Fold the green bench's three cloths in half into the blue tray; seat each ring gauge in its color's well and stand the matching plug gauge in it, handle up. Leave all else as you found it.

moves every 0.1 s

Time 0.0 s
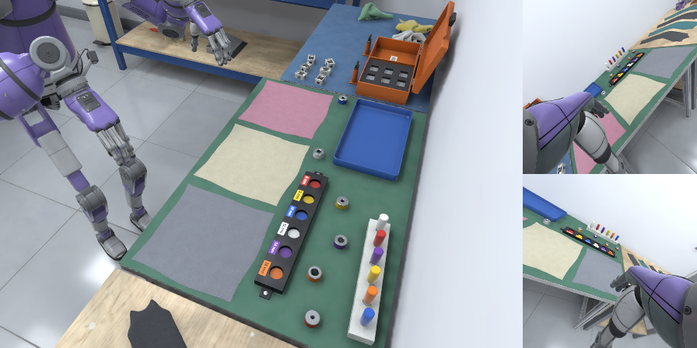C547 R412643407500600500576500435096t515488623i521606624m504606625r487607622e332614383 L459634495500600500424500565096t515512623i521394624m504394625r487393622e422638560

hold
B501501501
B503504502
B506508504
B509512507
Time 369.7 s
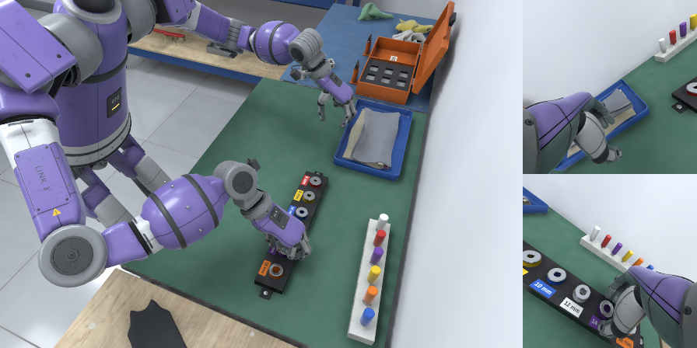C547 R512674356500600500592500461041t515518624i524575625m506575625r490540566e426627324 L550662455500600500408500539042t515481624i523424626m506425625r490460566e476630517

R500492500
R500492500
R500493500
R500494500
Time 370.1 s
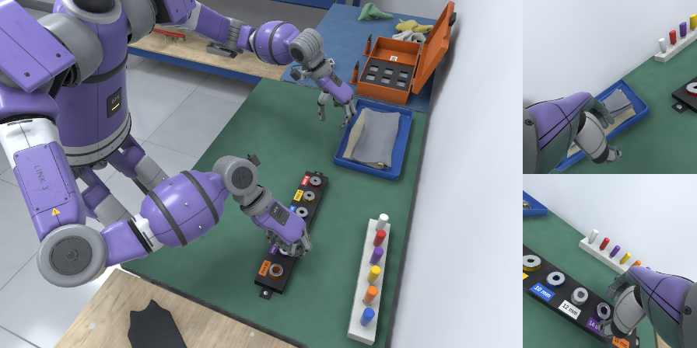C547 R512671356500600500592500461041t515518624i524575625m506575625r490540566e426626323 L550662455500600500408500539042t515481624i523424626m506425625r490460566e476630517

R500496500
R500498500
hold
hold
hold
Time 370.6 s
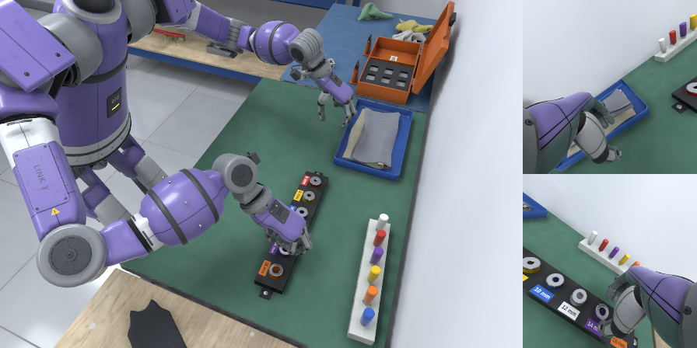C547 R512670356500600500592500461041t515518624i524575625m506575625r490540566e426626323 L550663455500600500408500539042t515481624i523424626m506425625r490460566e476630517

R502498500
R504496499t500501500
R509493498
R513490498t500500501
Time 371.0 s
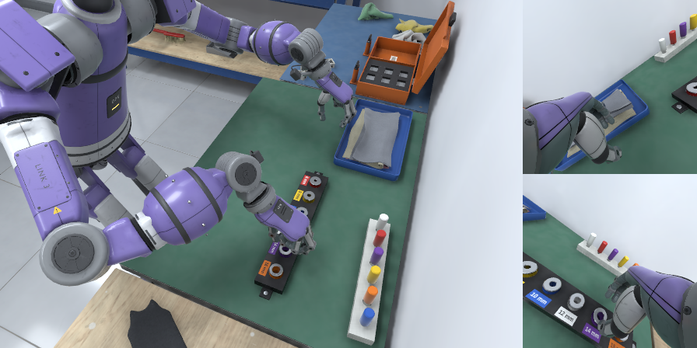C547 R514668356500600500592500461041t515519624i524575625m506575625r490540566e428625323 L550662455500600500408500539042t515481624i523424626m506425625r490460566e476630517

R518487497t500504500i500498500m500498500
R521486497t500501500i500499500m500499500e517491503
R523488496499500499500t500504499i500498500m500499500e518491504
R526490496499500498500t500499500i500501500m500501500
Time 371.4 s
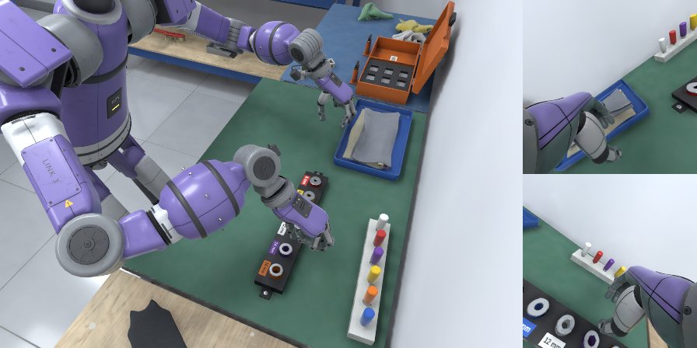C547 R523663354500600499592499461036t515522624i524573625m506573625r490540566e434622325 L550663455500600500408500539042t515481624i523424626m506425625r490460566e476631517

R528493496499500498500t500499500i500499500m500500501
R529494496499500497500i500501500m500501500
R530494495t500504500i500498500m500498500
R530494495499500497500t500501500i500499500
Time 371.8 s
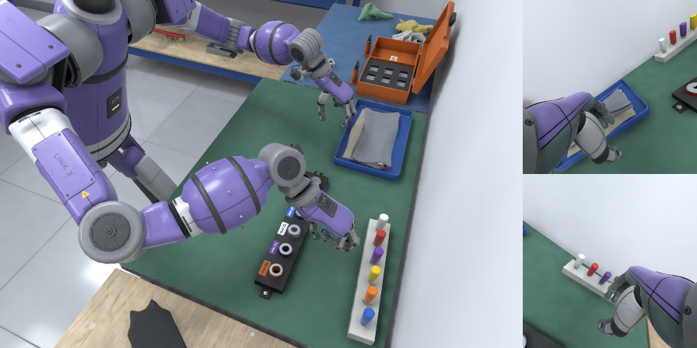C547 R536660352503600498592496461035t515522624i524572625m506573625r490540566e442620330 L550662455500600500408500539042t515481624i523424626m506425625r490460566e476631517

R529494496t500503500i500498500m500498500
R527495496499501498500t500499500i500500501
R525496496499501498500i500500501
R523498496i500501500
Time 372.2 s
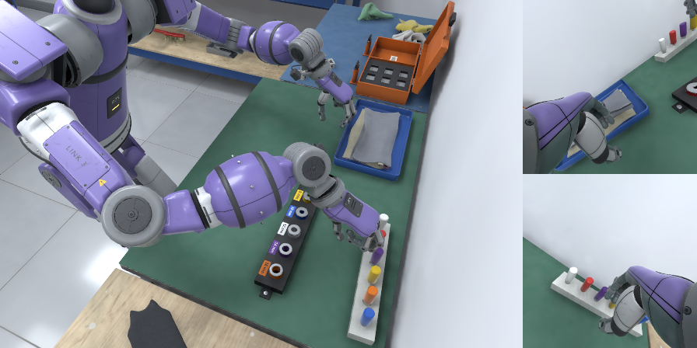C547 R546658351505600497592494461035t515522624i524572626m506572625r490540566e450618335 L550662455500600500408500539042t515481624i523424626m506425625r490460566e476631517

R520499496i500500499
R519500497e513491510
R518501497e512491510
R516500496e511492511
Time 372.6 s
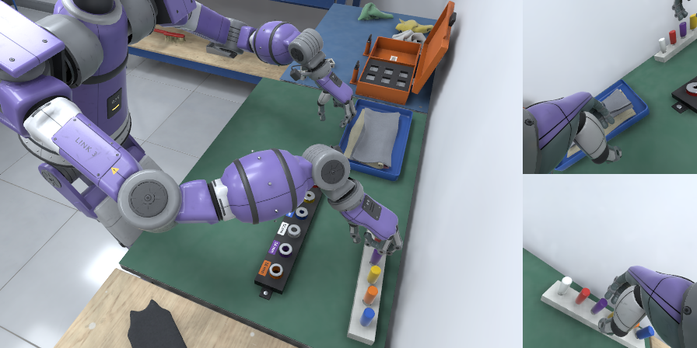C547 R554658349506600497592494461035t515522624i524572625m506572625r490540566e456614340 L550663455500600500408500539042t515481624i523424626m506425625r490460566e476631517

R513501498
R510502498
R507503498
R505501499
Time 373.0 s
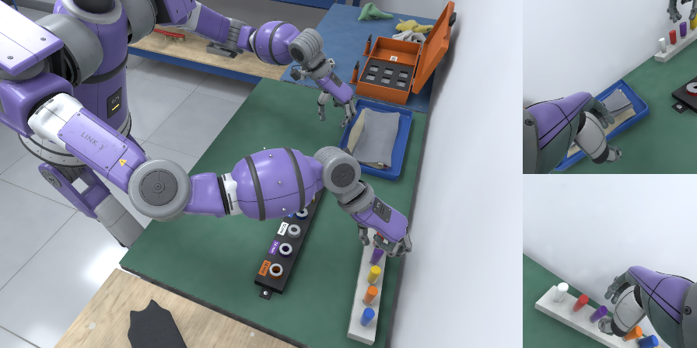C547 R559659349506600497592494461035t515522624i524572625m506572625r490540566e459612344 L550663455500600500408500539042t515481624i523424626m506425625r490460566e476630517

R503501499
hold
hold
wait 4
R500501500
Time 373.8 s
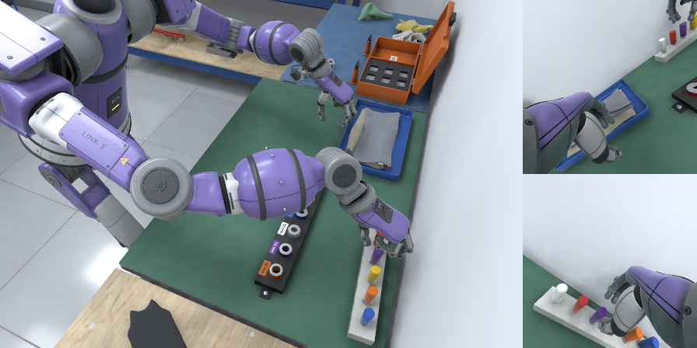C547 R559659348506600497592493461035t515522624i524572625m506572625r490540566e460612345 L550662455500600500408500539042t515481624i523424626m506425625r490460566e476630517

R500502500
R500505500
R500507500
R500508500
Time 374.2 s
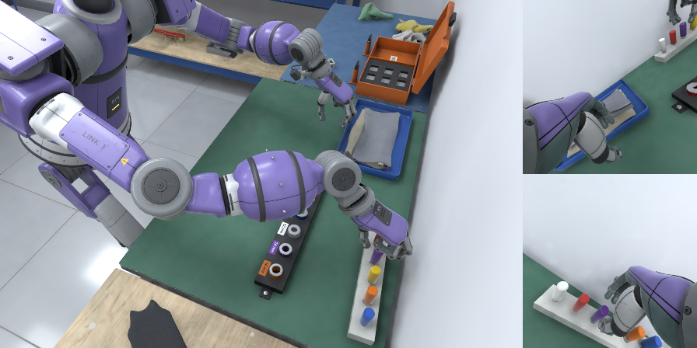C547 R559661348506600497592493461035t515522624i524572625m506572625r490540566e459613345 L550662455500600500408500539042t515481624i523424626m506425625r490460566e476630517

R500509501
R500509501
R500510500
R500510499
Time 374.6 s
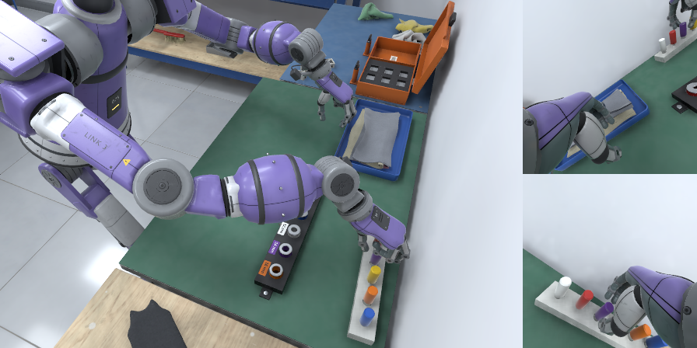C547 R559665348506600497592493461035t515522624i524572625m506572625r490540566e459614347 L550662455500600500408500539042t515481624i523424626m506425625r490460566e476630517

R500509500
R500508500
R500507500i500501500
R500505500t500504500i500499500m500498500
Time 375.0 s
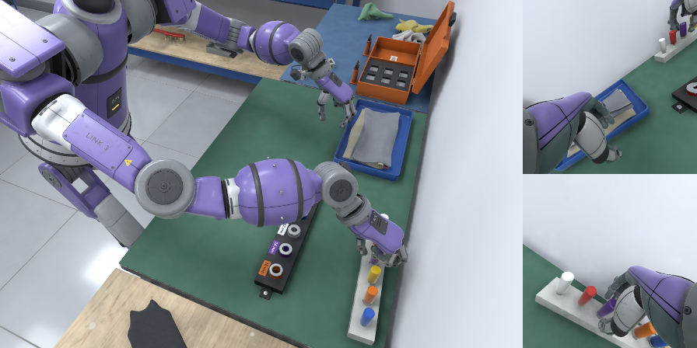C547 R559668348506600497592493461035t515522624i524572625m506572625r490540566e459615348 L550662455500600500408500539042t515481624i523424626m506425625r490460566e476630517

R500503500t500501500m500499500
R500502500t500503500m500499500
Rt500498500m500501500
hold
Rt499500500i500498500m500499500
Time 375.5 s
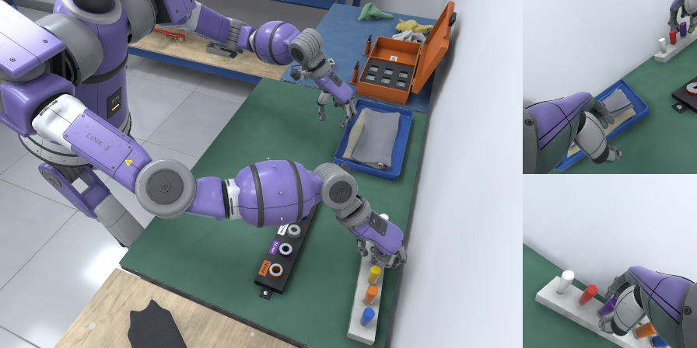C547 R559669348506600497592493461032t515524624i524571625m506571625r490540566e459616348 L550662455500600500408500539042t515481624i523424626m506425625r490460566e476630517

Rt500504500i500499500
Rt500501500
Rt500503500i500499500m500498500
Rt501507498i499496499m500496499r500500497
